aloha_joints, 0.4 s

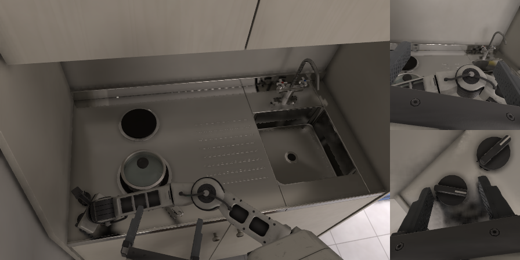R joints 90 4 -113 49 -95 46 39, 672 -25 30, 51 13 -85, 25 -97 0, 60. L joints 79 19 -37 125 -116 65 32, 364 -69 445, 40 -91 -9, -92 -40 0, 110. Torso joints 418. Camera 258 87 1039, 26 -51 -82, -82 -56 9
[1.375, 0.338, -0.639, 2.180, -2.028, 1.126, 0.561, 1.00, 1.578, 0.073, -1.976, 0.861, -1.654, 0.803, 0.681, 0.54, 0.418]

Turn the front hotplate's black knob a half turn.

[1.375, 0.338, -0.639, 2.180, -2.028, 1.126, 0.561, 1.00, 1.535, 0.157, -1.864, 0.864, -1.518, 0.770, 0.223, 0.54, 0.418]
